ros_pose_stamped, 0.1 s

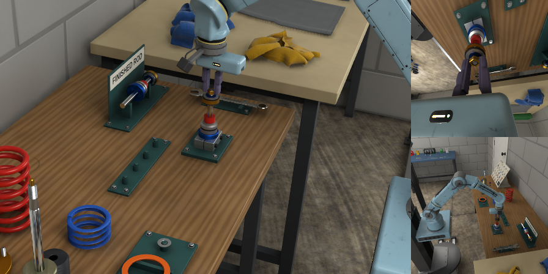R 618 -113 160, 0 0 -100, 100 -9 0, 16. Camera 197 1211 860, 26 -82 -51, -94 -33 6
pose: {position: {x: 0.6180, y: -0.1131, z: 0.1597}, orientation: {x: 0.737, y: 0.676, z: -0.001, w: 0.001}}
gripper: {position: 0.0159}

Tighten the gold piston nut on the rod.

pose: {position: {x: 0.6170, y: -0.1189, z: 0.1587}, orientation: {x: 0.883, y: 0.470, z: -0.001, w: 0.001}}
gripper: {position: 0.0000}
